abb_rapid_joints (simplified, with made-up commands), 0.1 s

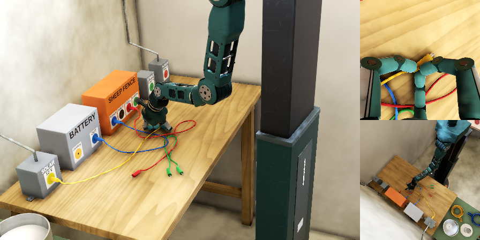R joints 13 5 74 12 -46 103, 474 -143 5, 16 -52 -84, -70 -66 27, 7, tips 0 -15 135, 8 5 132, -9 5 134. Torso joints 802. Base. Camera -582 1210 983, 51 -71 -49, -83 -55 -6
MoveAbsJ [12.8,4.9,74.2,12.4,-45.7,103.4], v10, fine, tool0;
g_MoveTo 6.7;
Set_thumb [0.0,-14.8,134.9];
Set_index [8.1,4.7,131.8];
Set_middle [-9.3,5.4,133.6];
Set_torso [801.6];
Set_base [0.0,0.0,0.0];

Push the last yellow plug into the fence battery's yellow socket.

MoveAbsJ [12.8,5.0,74.0,12.4,-45.6,103.4], v10, fine, tool0;
g_MoveTo 0.0;
Set_thumb [0.0,-12.1,134.5];
Set_index [7.1,4.7,132.8];
Set_middle [-6.3,3.4,132.6];
